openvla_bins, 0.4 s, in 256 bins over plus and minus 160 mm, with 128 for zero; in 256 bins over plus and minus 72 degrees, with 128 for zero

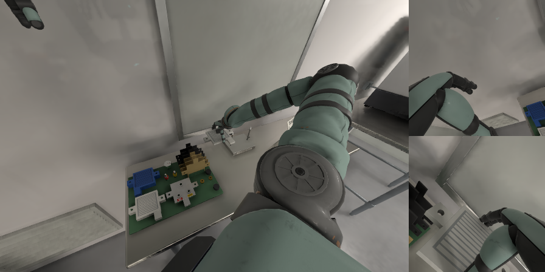R 74 -6 728, 0 73 68, -40 -63 67, 81, tips 13 -18 99, 18 94 102, 3 94 103. L -257 -175 204, 0 75 66, 72 46 -52, 81, tips 13 10 103, 18 -89 104, 3 -90 105. Base. Head -46 41. Camera 693, 0 -75 -66

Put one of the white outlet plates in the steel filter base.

182 102 163 127 128 128 255 128 128 128 128 128 128 128 128 128 128 128 128 128 128 128 255 128 128 128 128 128 128 128 128 128 128 128 128 128 128
